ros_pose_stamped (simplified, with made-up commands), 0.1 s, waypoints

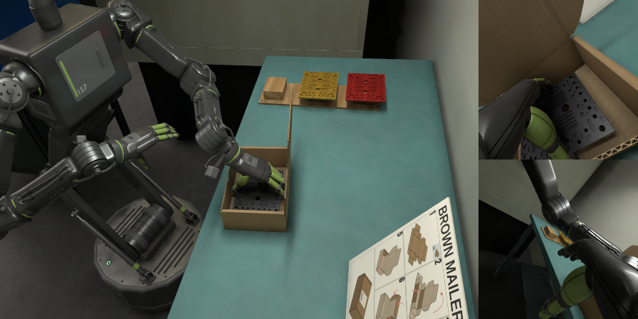R 335 -50 966, 10 47 -88, 17 86 48, 96, tips 15 -12 123, 21 101 126, 4 106 125, -12 106 121, -28 104 102. L 625 -5 861, 4 -3 -100, -93 -35 -2, 96, tips 16 23 117, 21 -116 118, 3 -112 120, -13 -114 118, -28 -108 100. Base. Camera 1015 -592 1690, -43 58 -69, 86 50 -11
right_pose: {position: {x: 0.3349, y: -0.0496, z: 0.9659}, orientation: {x: 0.097, y: 0.964, z: 0.245, w: 0.030}}
right_gripper: {position: 0.0960}
right_thumb: {thumb_x: 0.0149, thumb_y: -0.0123, thumb_z: 0.1230}
right_index: {index_x: 0.0209, index_y: 0.1015, index_z: 0.1256}
right_middle: {middle_x: 0.0039, middle_y: 0.1065, middle_z: 0.1251}
right_ring: {ring_x: -0.0121, ring_y: 0.1063, ring_z: 0.1215}
right_little: {little_x: -0.0285, little_y: 0.1043, little_z: 0.1023}
left_pose: {position: {x: 0.6254, y: -0.0049, z: 0.8613}, orientation: {x: 0.822, y: -0.568, z: 0.024, w: 0.003}}
left_gripper: {position: 0.0960}
left_thumb: {thumb_x: 0.0156, thumb_y: 0.0227, thumb_z: 0.1175}
left_index: {index_x: 0.0212, index_y: -0.1164, index_z: 0.1176}
left_middle: {middle_x: 0.0035, middle_y: -0.1118, middle_z: 0.1204}
left_ring: {ring_x: -0.0127, ring_y: -0.1143, ring_z: 0.1177}
left_little: {little_x: -0.0278, little_y: -0.1080, little_z: 0.0998}
base: {forward: 0.0000, left: 0.0000, turn_left: 0.000}

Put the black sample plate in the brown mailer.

right_pose: {position: {x: 0.3357, y: -0.0497, z: 0.9656}, orientation: {x: 0.097, y: 0.964, z: 0.247, w: 0.027}}
right_thumb: {thumb_x: 0.0149, thumb_y: -0.0123, thumb_z: 0.1231}
right_index: {index_x: 0.0210, index_y: 0.1058, index_z: 0.1239}
right_middle: {middle_x: 0.0038, middle_y: 0.1075, middle_z: 0.1255}
right_ring: {ring_x: -0.0121, ring_y: 0.1064, ring_z: 0.1214}
right_little: {little_x: -0.0285, little_y: 0.1044, little_z: 0.1023}
left_pose: {position: {x: 0.6241, y: -0.0031, z: 0.8538}, orientation: {x: 0.822, y: -0.569, z: 0.015, w: 0.015}}
left_thumb: {thumb_x: 0.0157, thumb_y: 0.0247, thumb_z: 0.1155}
left_index: {index_x: 0.0214, index_y: -0.1173, index_z: 0.1162}
left_middle: {middle_x: 0.0037, middle_y: -0.1146, middle_z: 0.1188}
left_ring: {ring_x: -0.0126, ring_y: -0.1154, ring_z: 0.1162}
left_little: {little_x: -0.0279, little_y: -0.1100, little_z: 0.0978}
base: {forward: 0.0000, left: 0.0006, turn_left: -0.001}
